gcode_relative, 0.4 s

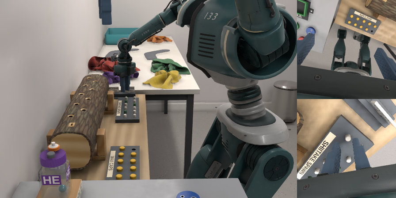R 293 -563 70, 1 0 -100, -71 -71 0, 23. L 417 152 484, 0 0 -100, 0 -100 0, 110. Base. Camera 465 975 571, -17 -93 -34, -98 18 0

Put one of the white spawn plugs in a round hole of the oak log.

T1 G91 G1 X-3.8 Y0.7 Z-27.4
